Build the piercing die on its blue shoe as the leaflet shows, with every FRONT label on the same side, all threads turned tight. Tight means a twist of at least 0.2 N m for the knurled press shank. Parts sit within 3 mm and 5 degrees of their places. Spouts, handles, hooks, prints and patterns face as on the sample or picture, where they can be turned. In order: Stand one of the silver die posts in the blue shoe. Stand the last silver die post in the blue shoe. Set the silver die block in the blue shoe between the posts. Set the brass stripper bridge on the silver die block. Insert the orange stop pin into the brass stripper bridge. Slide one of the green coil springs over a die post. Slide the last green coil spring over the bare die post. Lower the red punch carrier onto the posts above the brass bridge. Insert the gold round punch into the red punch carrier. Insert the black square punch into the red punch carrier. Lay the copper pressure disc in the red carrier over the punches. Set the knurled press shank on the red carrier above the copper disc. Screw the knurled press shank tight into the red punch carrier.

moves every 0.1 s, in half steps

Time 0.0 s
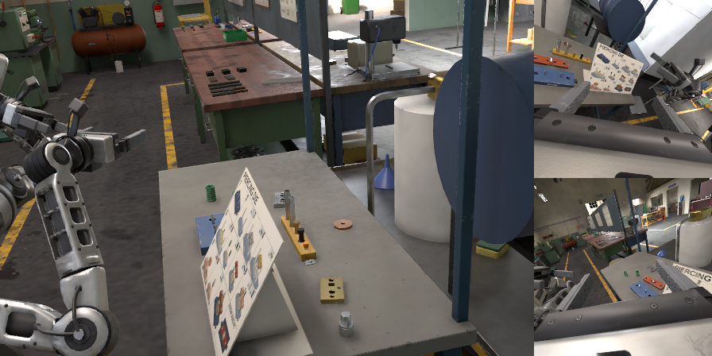C522 R418578521529507596596504471110e419632430 L377585558588529463476461411110e341628618

hold
R500494500 L500494500
R500482500e500482500 L500482500e500482500
R500464500e500466500 L500466500e500466500
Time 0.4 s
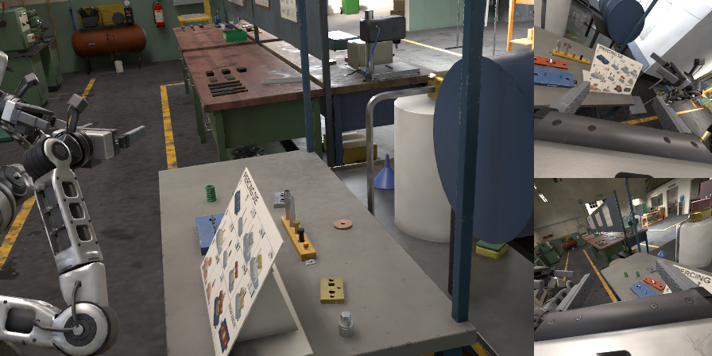C522 R418576521529507596596505471110e419630430 L377583558588529463476461411110e341626618

R500452500e502454501 L500454500e497454500
R500452500e502452501 L500452500e496452502
R500456500e502456501 L500454500e497454500
R500460500e500460500 L500458500e500458500
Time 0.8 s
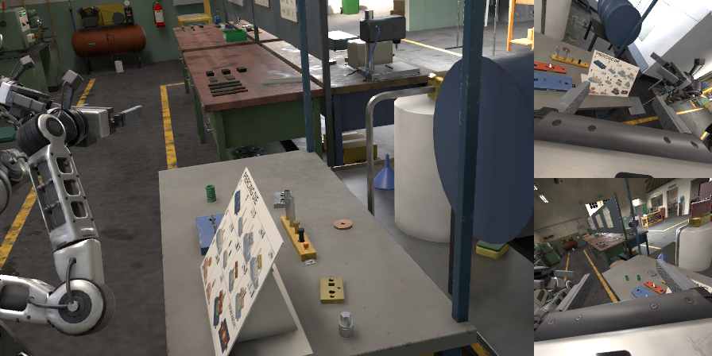C522 R418564521529507596596505471110e420620430 L377572558588529463476461411110e340616618

R500462500e500462500 L500462500e503462500
R500470500e497470497 L500470500e507472498
R500486500e495484496 Le508486496
hold
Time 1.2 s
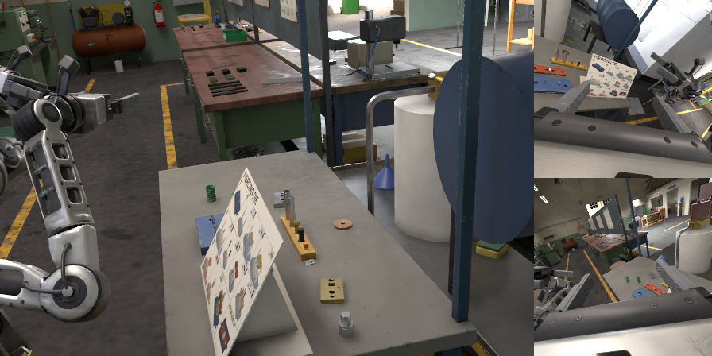C522 R418559521529507596596504471110e419614430 L377567558588529463476461411110e341610618

hold
R500498500
hold
hold
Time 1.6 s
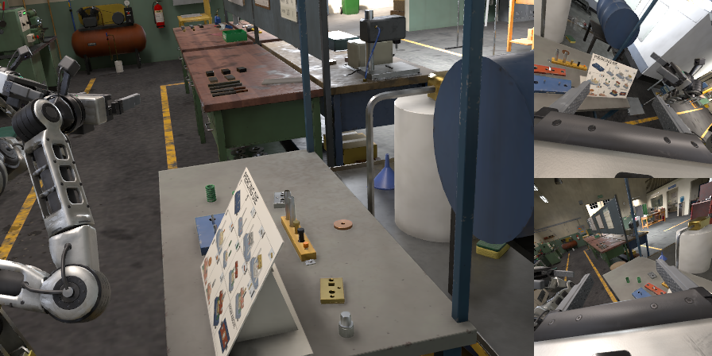C522 R418559521529507596596504471110e419614430 L377567558588529463476461411110e341610618

B509500495
B524500486
B538499477
B546499473
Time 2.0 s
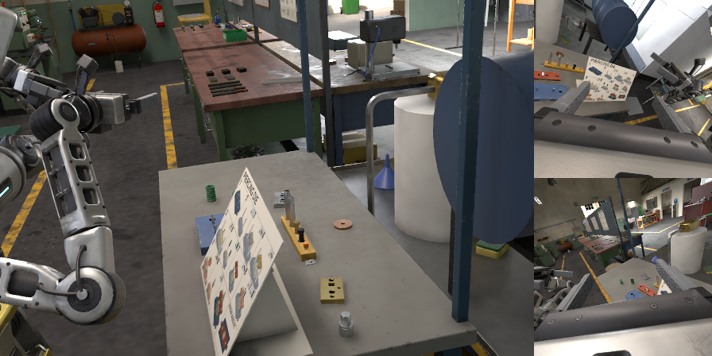C522 R432559518533507594594505466110e426614427 L392567557586529459472461413110e355610618

B546499473
B537499479
B521500488
hold
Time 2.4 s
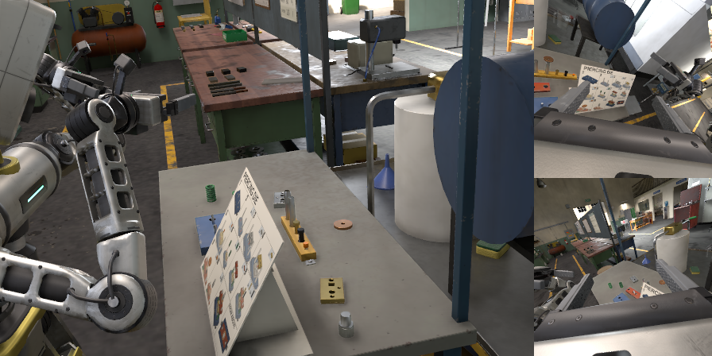C522 R448560513538507592592505461110e438614422 L410567554584529454467461414110e380610617

hold
hold
hold
hold
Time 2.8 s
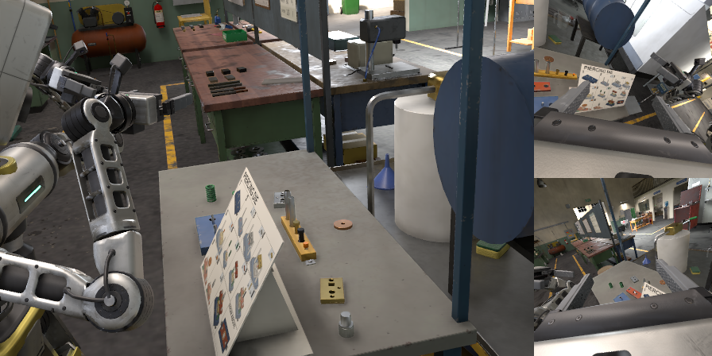C522 R446559513538507592592505461110e437614422 L409567554584529454467461414110e379610617

hold
hold
hold
L507508516502498501500
L518516535503496503494
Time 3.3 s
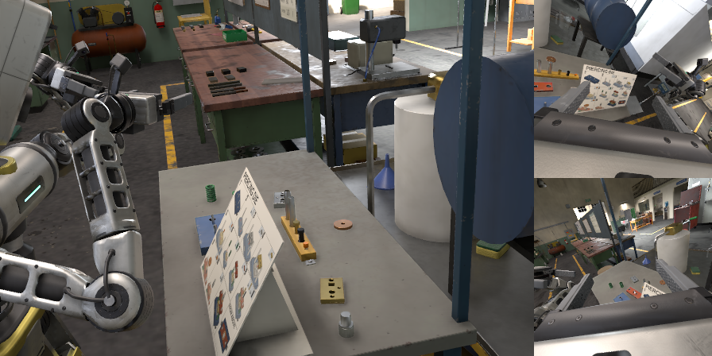C522 R446559513538507592592504461110e437614422 L409567555584530455468461414110e380611617

L535526555505494504500
L549536566507490504495e502564478
L565544563509488505500e475568480
L574548555509486505494e458558481
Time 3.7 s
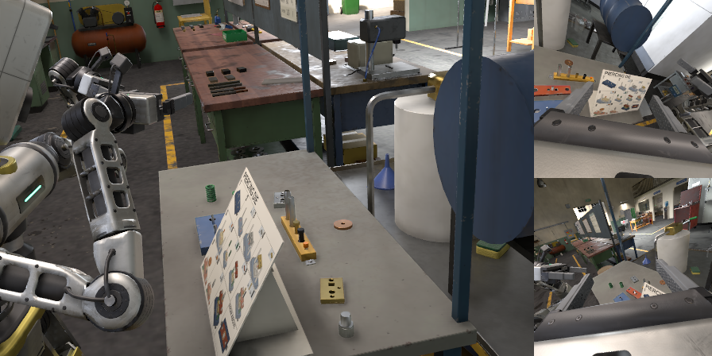C522 R446559513538507592592504462110e437614422 L422576570586535463475465410093e380624612

L580552545511484506500e464546484
L585556535509484508493e476534485
L587558527509484508500
L586562521511482509493
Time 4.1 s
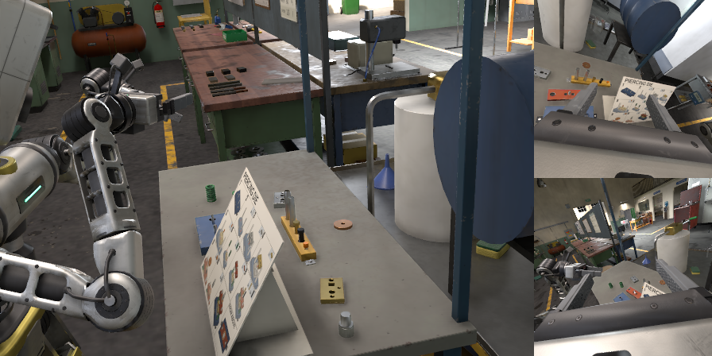C522 R446559513538507592592505461110e437614422 L440589577587543476488470405079e374632609

L581568515512480510500
L576572508512480510491
L569578507511480512500
L565582509513478513493
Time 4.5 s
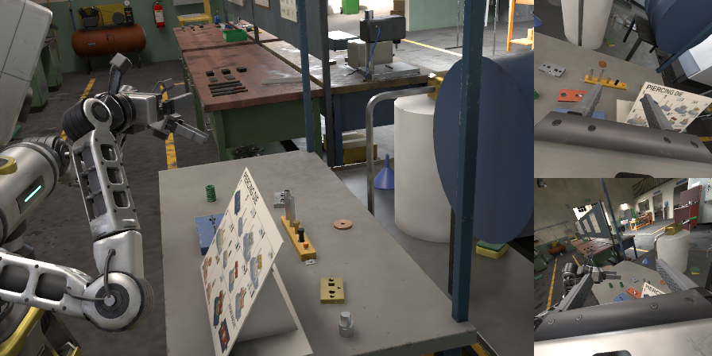C522 R446559513538507592592505461110e437614422 L456605579585552493505479402063e371632610

L568576522511478512500
L573568531508480512493
L576564536508482512500
L575562538508484512494
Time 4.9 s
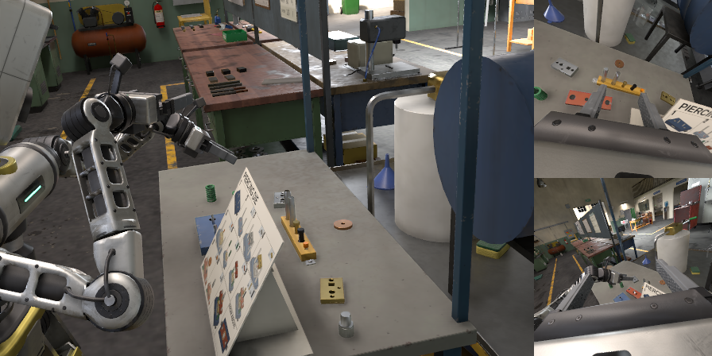C522 R446559513538507592592504461110e437614422 L472621586579560509521487403050e373623614

L574562539507484511500e547476502
L575564541506482512493e561510485
L576564539506482512500e571532470
L575562538506482512494
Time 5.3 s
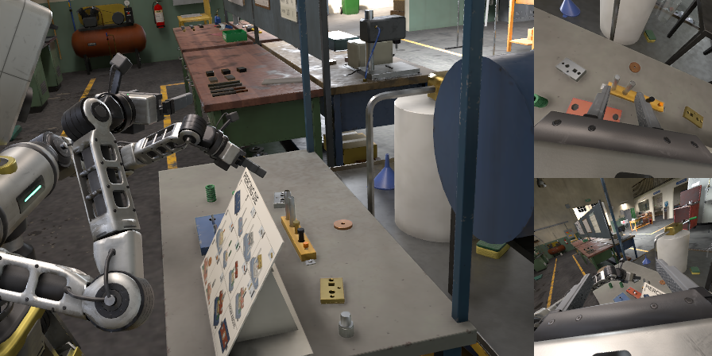C522 R446559513538507592592504461110e437614422 L486633594572566520532493406043e386624611

L570560534506484512500
L563554531504486511500
L548540524504488508500
L531524515502492504500
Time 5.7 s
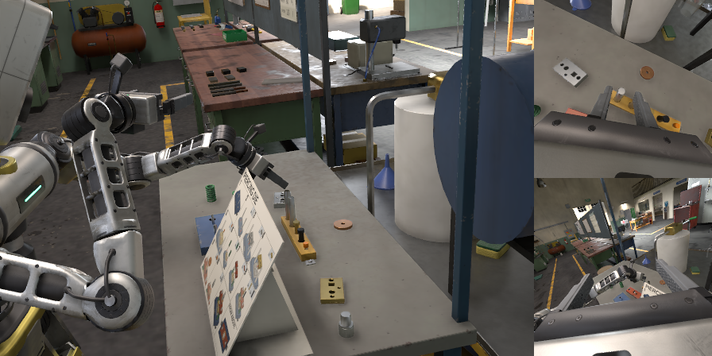C522 R446559513538507592592505461110e437614422 L500645600563572530543500410037e399629603

L516510508502496501500
L505502504500498500497
L502500501500500500500
L500500500
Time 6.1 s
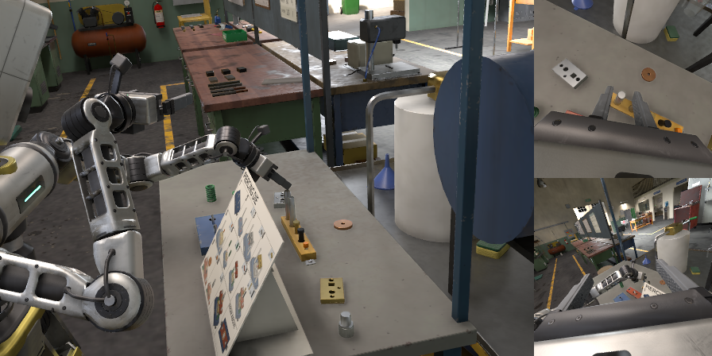C522 R446559513538507592592504461110e437614422 L502646601562572531544500410034e401630601

hold
hold
hold
L505516504
L511532506
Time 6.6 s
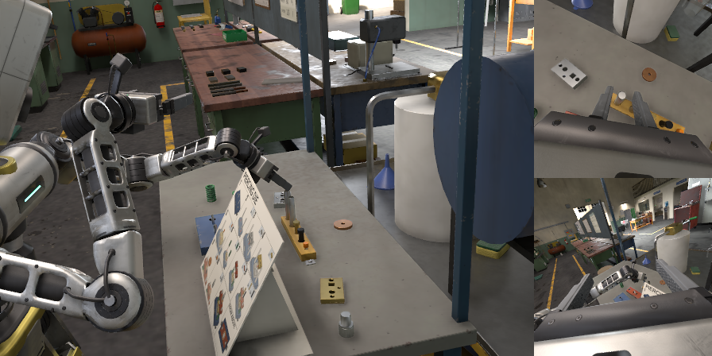C522 R446559513538507592592505461110e437614422 L502649602562572531544500410034e401630601

L512540504
L509538505
L505534504
L502526501
